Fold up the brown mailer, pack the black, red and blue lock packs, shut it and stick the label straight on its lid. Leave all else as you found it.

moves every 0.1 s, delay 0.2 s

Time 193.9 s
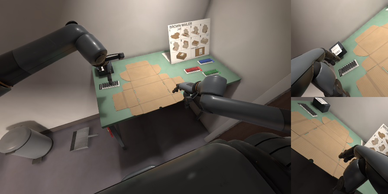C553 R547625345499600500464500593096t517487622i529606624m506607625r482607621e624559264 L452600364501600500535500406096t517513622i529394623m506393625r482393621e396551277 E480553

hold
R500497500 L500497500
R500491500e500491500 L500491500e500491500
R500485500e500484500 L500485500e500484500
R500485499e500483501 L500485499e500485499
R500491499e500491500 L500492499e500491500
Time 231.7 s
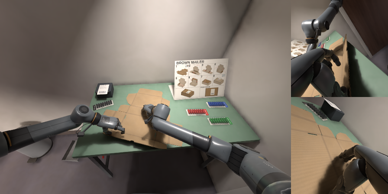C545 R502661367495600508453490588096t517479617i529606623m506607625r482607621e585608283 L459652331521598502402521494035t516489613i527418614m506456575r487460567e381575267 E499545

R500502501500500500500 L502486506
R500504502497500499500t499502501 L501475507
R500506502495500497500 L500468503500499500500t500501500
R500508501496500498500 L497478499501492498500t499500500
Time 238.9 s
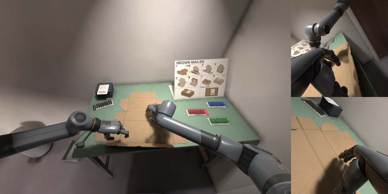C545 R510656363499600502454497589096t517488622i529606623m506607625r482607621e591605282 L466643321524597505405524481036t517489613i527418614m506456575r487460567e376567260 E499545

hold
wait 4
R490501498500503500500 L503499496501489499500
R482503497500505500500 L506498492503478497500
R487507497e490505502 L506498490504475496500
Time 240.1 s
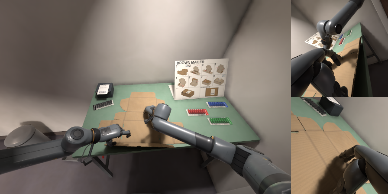C545 R505660362499600502458498591096t517488622i529606623m506607625r482607621e587607282 L469642318525595519421531447036t517489613i527418614m506456575r487460567e374565252 E499545

R502513499m500502500 L508513502504475496500
L510515501503475497500
R502513499 L511513498503475498500
Rm500503501 L509509494504475498500e516544495
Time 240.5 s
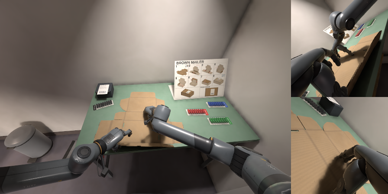C545 R505661363499600504459495591096t516486621i529606623m506606624r482607621e586608283 L473645318521592533449539423036t517489613i527418614m506456575r487460567e375572252 E499545

L508507493505475499500e520546493
Rt501502501 L506510496505474500500e527550492
R502513499498500500500m500504500 L505515501504476500500
Rt501502500 L504510507502485500500
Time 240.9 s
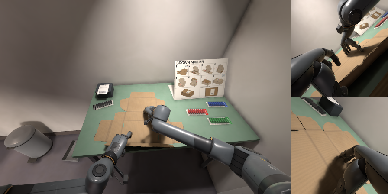C545 R504660363499600505459495591096t516486621i529606623m506605625r482607621e586608282 L475648315508589544483545412036t517490613i527418614m506456575r487460567e382590250 E499545

Rm500504500 L502502511
Rm500504500 L501495514501499500500
Rt502503501 L501491515502500500500
R502514500t502504501m500505500 L500488518502500500500
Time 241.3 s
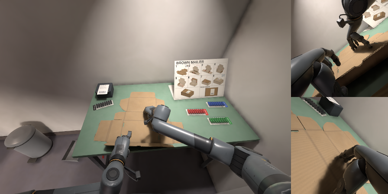C545 R504661363498600504459495591096t516486621i529606623m506606625r482607621e586608283 L476651318500588547499547412036t517490613i527418614m506456575r487460567e390603249 E499545

Rt502505502 L500488522502501500500
Rt502507502 L500491523
Rt503507502 L500494523500500500500e502498513
R502514500498500499500 L500497522e502499513
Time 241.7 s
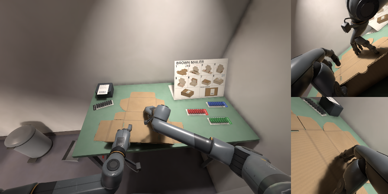C545 R504661363498600504459496591096t517486621i529606623m506607624r482607621e586608283 L476646325500586550499550414036t517490613i527418614m506456575r487460567e391603252 E499545

R501515500497500499500t503506501 L500500520e503500510
Rt502504501 L500502518502500500500e503501507
L500503517504500500500e504501505
Rm500501501 L500505517503500500500t500499499e504502505
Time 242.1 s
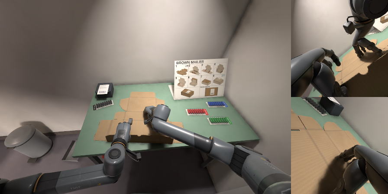C545 R504660363499600503458497591096t517488622i529606623m506610624r482607621e586608283 L476644333500586551499551414036t517490613i527418614m506456575r487460567e392603257 E499545

Rt502504501 L500507517502500499500e504502506
Rm500501501 L500508516
L500510516t500499500
Rm500500501 L500511515499500500500
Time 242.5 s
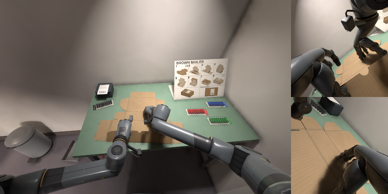C545 R504660363499600503459496591096t517488621i529606623m506609624r482607621e586608283 L476646339501584554499554416036t517490612i527418614m506456575r487460567e393604259 E499545

L499512514498500500500
Rm500499501 L499514513497500500500
R501515500m500498501 L499516513496500500500t501499501
Rm500497501 L499513511
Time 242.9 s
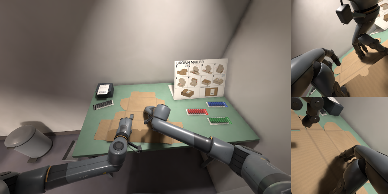C545 R505661364499600503459497591096t518489622i529606623m506610624r482607621e586608284 L476649344501585553499553415035t516489612i527418614m506456575r487460567e395604262 E499545

Rm500496501 L499510508
Rm500495501 L499503502502499501500t503501503
Rm500494501 L499495496504499501500t503502503
L500491490t503502503e495497495
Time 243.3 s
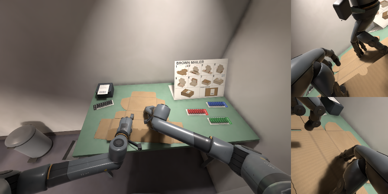C545 R505661364499600503459497591096t517489622i529606623m506611624r482607621e586608284 L477651345501587550499550413034t516488611i527418614m506456575r487460567e396604263 E499545

Rm500494502 L500489485t502502502
Rt501504501m500494502 L499490482500500500500t501502501
L499494480498500500500
R502514498499500500500m500493502 L499498481t500501500
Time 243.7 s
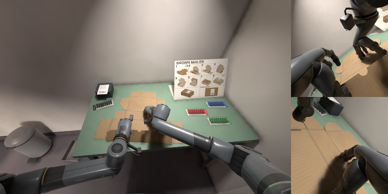C545 R505661363499600503459497591096t518488622i529606623m506609624r482607621e586608283 L476646339501585553499553415036t519490614i527418614m506456575r487460567e394603260 E499545

R502514498500500500500t500504501 L500501481498500500500t499500500
Rm500492503 L500503481
Rm500492502 L500505482t499499499e497499493
Rt500505501m500492502 L500506486
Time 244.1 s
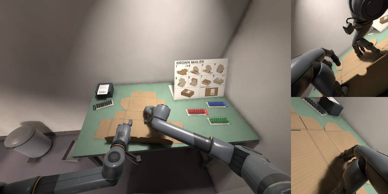C545 R505661363499600504459496591096t518487621i529606623m506609624r482607621e586608283 L476644329501586550499550414037t518491614i527418614m506456575r487460567e392603254 E499545

L500506490
L500505495
Rm500491502
hold
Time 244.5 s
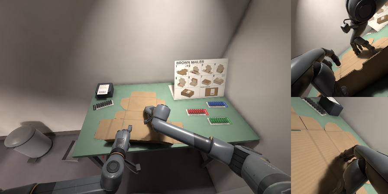C545 R504660363499600504459496591096t517488622i529606623m506609625r482607621e586608283 L476646323501586551499551414036t518490613i527418614m506456575r487460567e391603251 E499545

hold
Rm500490502
hold
L500502504
hold
Rt500505501m500489501
hold
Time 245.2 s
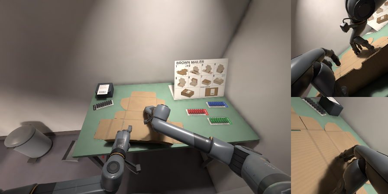C545 R504660363499600504459496591096t517488621i529606623m506609625r482607621e586608283 L476647323500586550499550414036t518490613i527418614m506456575r487460567e391603251 E499545

hold
Rt500505501m500490502
Rm500490502 L500501502
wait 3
Le504508484
Le509516469
R503514497t500505501 L500501501e512517464
L501500501e515516464
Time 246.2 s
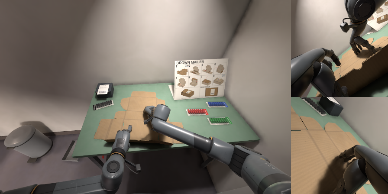C545 R504661363499600504459496591096t517487621i529606623m506607624r482607621e586608283 L476647323501586550499550414036t518490613i527418614m506456575r487460567e392604248 E499545

Le518516463
Le521515463
Le524513464
Rm500490503 L501501502e527511464
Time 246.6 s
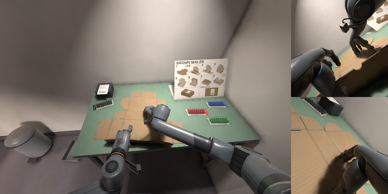C545 R504660363499600504459496591096t517488621i529606623m506607624r482607621e586608283 L476647323501587550499550413036t518490613i527418614m506456575r487460567e398612233 E499545

Le530509465
L494502502500504499500e516501471
L480506501500513499500e480482484
L468508501501520500500e453465496
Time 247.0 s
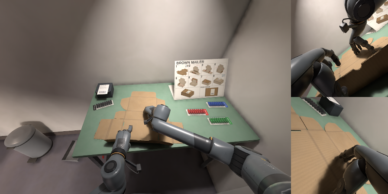C545 R504661363499600504459496591096t517488621i529606623m506607625r482607621e586608283 L476647323500587550499550413036t518490613i527418614m506456575r487460567e410617217 E499545

Rm500490501 L463508501501523500500e453460499
L464509501500524499500
Rm500491501 L466508501500524499500
L471506505500523499500
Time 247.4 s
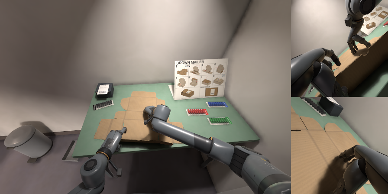C545 R505660363499600504459496591096t517488621i529606623m506607625r482607621e586608283 L465649323513586549476551417036t518490613i527418614m506456575r487460567e397605213 E499545

L481500515499521500500
Rt501504501 L492494526498519501500
L502493531496518503500e474485556
L510494530495518505500
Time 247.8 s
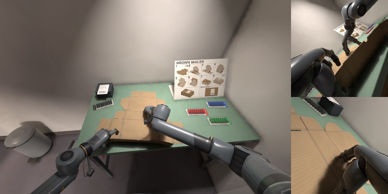C545 R504660363499600504459496591096t517488621i529606623m506607625r482607621e586608283 L453651325530586542450551430036t518490613i527418614m506456575r487460567e391599214 E499545

L518495528494517506500
Rm500493502 L524496524494517506500t499499499
L530498517495518506500
L534500509497517506500
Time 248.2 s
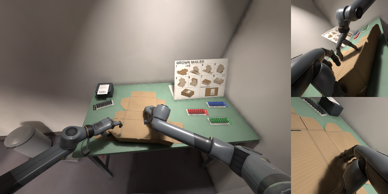C545 R504660363499600504459496591096t517488621i529606623m506606625r482607621e586608283 L458648336534590527429543444037t518490613i527418614m506456575r487460567e382592239 E499545

Rm500493501 L535501500498517504500t499499500
L532503492499517502500t499499500
Rm500494501 L529505484499516500500
L525507479499514499500t500499500
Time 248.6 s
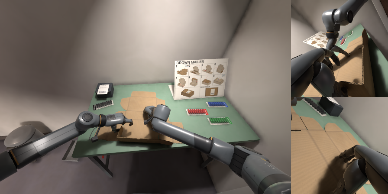C545 R504660363499600504458496591096t517488621i529606623m506606625r482607621e586608283 L471648339531594514414534463036t517490613i527418614m506456575r487460567e384590259 E499545

L519509476500510500500t501499500
Rt502504501 L512508479500506500500
L505506488
Rm500494502 L500501501t501500500
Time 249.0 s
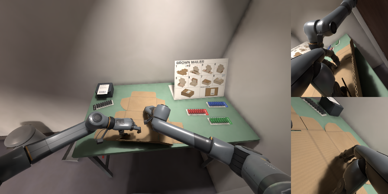C545 R504660363499600504458496591096t517488621i529606623m506606624r482607621e586608283 L483651330533594507408534481035t516489613i527418614m506456575r487460567e387593263 E499545

L493496517500497500500
Rm500495502 L487493528500493500500t501500500
L480493528500488500500
Rm500495501 L474495524500485500500e493495489
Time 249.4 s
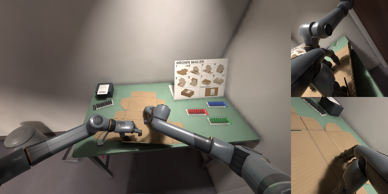C545 R504660363499600504458496591096t517488622i529606623m506606625r482607621e586608283 L483651329533594507408534482035t517489613i527418614m506456575r487460567e387593263 E499545

L471497517500484499500t500501500
L470499510500484498500
L471499503502485497500
L469498502502488497500
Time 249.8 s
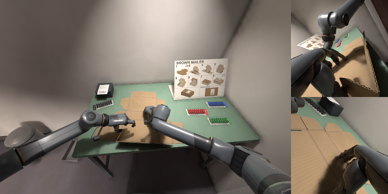C545 R504660363499600504458496591096t517488622i529606623m506606625r482607621e586608283 L472648339532594514414535463035t517489613i527418614m506456575r487460567e385591259 E499545

L465494508
Rm500496501 L466492520500502501500
L474496534498508506500
L485501543496511509500
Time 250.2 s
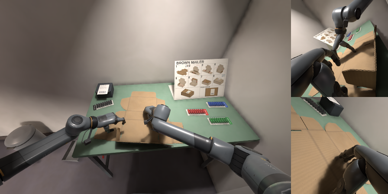C545 R504660363499600504458496591096t517488622i529606623m506607625r482607621e586608283 L457646341532592521422538450036t517490613i527418614m506456575r487460567e381589249 E499545

L492504547495513511500
L495506548495514511500
L497507548495514511500
L499513542496512511500
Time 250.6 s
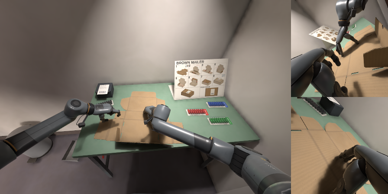C545 R504660363499600504458496591096t517488622i529606623m506607624r482607621e586608283 L449646357524596512412527462036t517490613i527418614m506456575r487460567e385587266 E499545

L503525530497508508500
L504533518499505505500
L502529508
Rm500497502 L500521503500500501500
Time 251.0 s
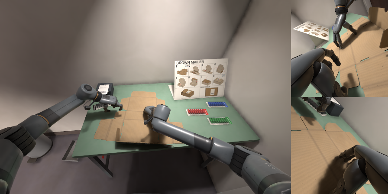C545 R504661363499600504458496591096t517488622i529606623m506607624r482607621e586608283 L448652373512599503403513478036t517490613i527418614m506456575r487460567e401587289 E499545

L499515501
L499511501
L500509501
Rm500497501 L501507502
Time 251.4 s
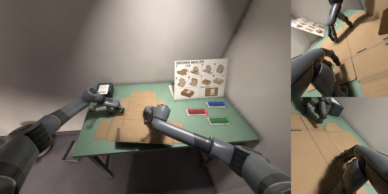C545 R504660363499600504458496591096t517488622i529606623m506607625r482607621e586608283 L449661375510599502403511480036t517490613i527418614m506456575r487460567e408590292 E499545

L500504502
hold
hold
Lt500500501
hold
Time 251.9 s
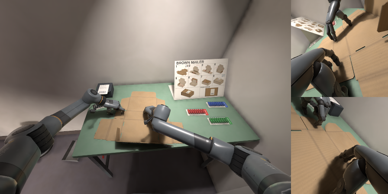C545 R504660363499600504458496591096t517489622i529606623m506607625r482607621e586608283 L449663375510599502403510479036t517489612i527418614m506456575r487460567e408591293 E499545

hold
Rm500497500
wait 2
Lt499500501
Rm500497501 L501503501
L505503501
L508503501
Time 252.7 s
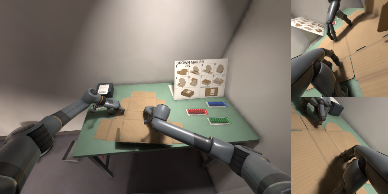C545 R504661363499600503458497591096t517489622i529606623m506607624r482607621e586608283 L449663375510599502403510479035t517489613i527418614m506456575r487460567e408591292 E499545

L510504501
Rm500497502 L510504501
L509504500
L507503501t501499500
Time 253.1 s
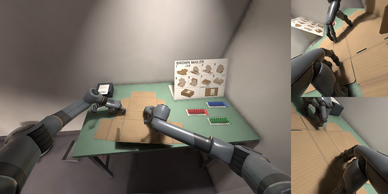C545 R504661363499600503458496591096t517489622i529606623m506607624r482607621e586608283 L452663375510599502403510479036t516490613i527418614m506456575r487460567e409591293 E499545

L504501501
L503500501
Rm500498501 L502498501
L502497501t502497499
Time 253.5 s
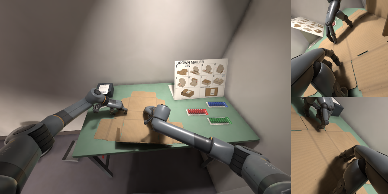C545 R505660363499600504458496591096t517489622i529606623m506607625r482607621e586608283 L454663375509600502403510479037t516491613i527418614m506456575r487460567e409591293 E499545

hold
hold
Lt503497499
hold
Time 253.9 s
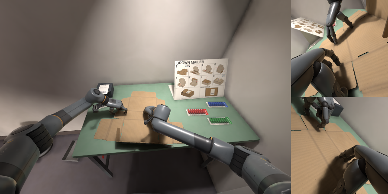C545 R505660363499600504458496591096t517488622i529606623m506607625r482607621e586608283 L454662375510600502403510480037t516490613i527418614m506456575r487460567e408591292 E499545

hold
L504500501t503497499
L504499501
L504497501
L505494501
L506492501t503497498
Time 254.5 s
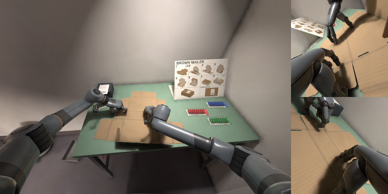C545 R505660363499600504458496591096t517488622i529606623m506607625r482607621e586608283 L454661375510599503403510480036t516490613i527418614m506456575r487460567e408590292 E499545

Rm500499500 L507492501
L508492501t503496498
L509493501
L510493501t503496499
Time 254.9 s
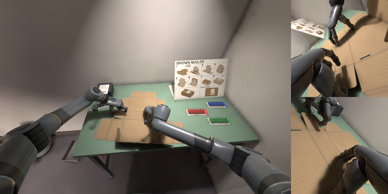C545 R505660363499600504458496591096t517488622i529606623m506607625r482607621e586608283 L455658375510600503403510480036t517490613i527418614m506456575r487460567e407589292 E499545

Rm500499501 L511494500
L512495500t503496499
L510497501
L498506501t503495499
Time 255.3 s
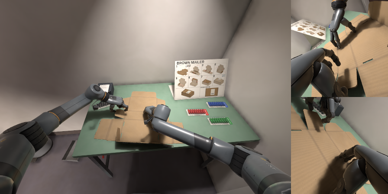C545 R505661363499600503459496591096t517488622i529606623m506607624r482607621e586608283 L456654375509600503403510480036t517490613i527418614m506456575r487460567e406587292 E499545

R503514499t503503500 L486516501500500498500
L482522502501500493500
R503514499 L483521502502499489500
Rt502503501m500499502 L490516501501499489500t498502501
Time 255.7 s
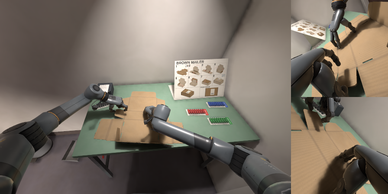C545 R504660363499600503458496591096t517489622i529606623m506607624r482607621e586608283 L454655374510599503403510480034t519487612i527418614m506456575r487460567e405588292 E499545

R503514499 L497509502502500490500t498503501
Rm500498501 L505504502502500493500t498503501
Rm500499501 L510502501501500495500
L512501501500500496500
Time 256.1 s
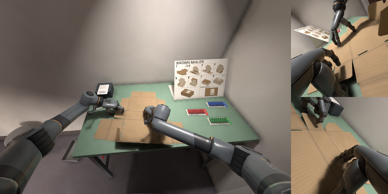C545 R504660363499600504458496591096t517488621i529606623m506607625r482607621e586608283 L450661375526596506406527480034t518488612i527418614m506456575r487460567e409594290 E499545

L512499501
L511491501500500498500
Rm500499500 L509482501500500498500
L513478501500500498500
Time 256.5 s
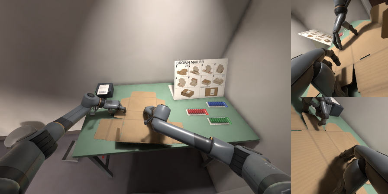C545 R504660363499600504458496591096t517488621i529606623m506607625r482607621e586608283 L455661375532595507407532480035t517489613i527418614m506456575r487460567e410596290 E499545

L519478501500500497500
L526482501
L530487501501500498500
L532496501
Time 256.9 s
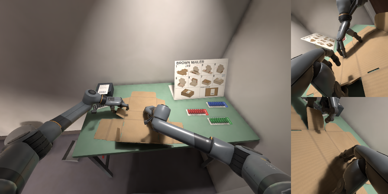C545 R505661363499600504458496591096t517488621i529606623m506607624r482607621e586608283 L461652374535593507409535481036t517490613i527418614m506456575r487460567e407594288 E499545

L530503501t499499500
Rm500499501 L519504501
hold
hold
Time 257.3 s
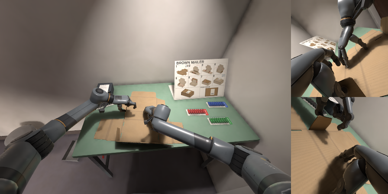C545 R505661363499600503458496591096t517488621i529606623m506607624r482607621e586608283 L474648374536593508409537481037t517490613i527418614m506456575r487460567e409595289 E499545

hold
Lt501499500
hold
Rt501503501 L505505502
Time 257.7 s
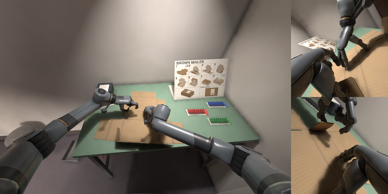C545 R505661363499600504458496591096t517488621i529606623m506607624r482607621e586608283 L476649374536593508409537481036t516489613i527418614m506456575r487460567e409595289 E499545

L516513501499500501500
L522521501499500502500
L521527501499500502500
L514526501499500502500
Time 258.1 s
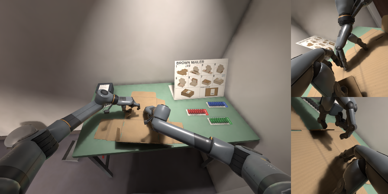C545 R505661363499600504458496591096t517488621i529606623m506607625r482607621e586608283 L480652373536593508409536481035t517489613i527418614m506456575r487460567e411596290 E499545

L507516502
L500503501t500501500
Rm500499501 L493489501501500499500
L485477503501500498500e482496493
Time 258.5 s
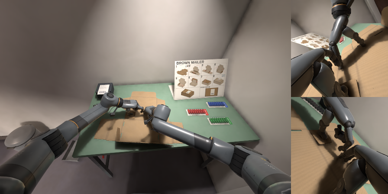C545 R505661363499600503459496591096t517489622i529605624m506607624r482607621e586608283 L485659374534594507408534480034t517488612i527419614m506456575r487460567e418599293 E499545

L477476503500500497500
Rt502503500 L473483502
L471490504500500499500
Rt502504501 L471497504
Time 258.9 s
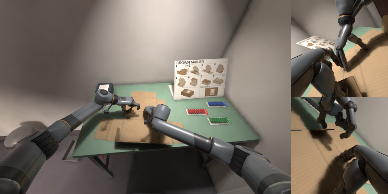C545 R504660363499600504458496591096t517489622i529606624m506607625r482607621e586608283 L477650374536593508409537481035t517489612i527418614m506456575r487460567e411597290 E499545

L472505503
L470505498
L466499486499500501500
L464496477499501503500
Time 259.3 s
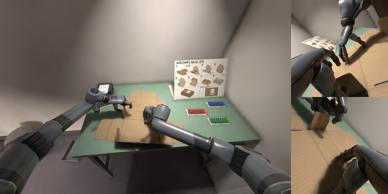C545 R504660363499600504458496591096t517488621i529606623m506607625r482607621e586608283 L465648374537593508409538481036t517489612i527418614m506456575r487460567e406595288 E499545

L463498474499502505500
L463500475498503508500
L463502476497504510500
L462503476497505511500
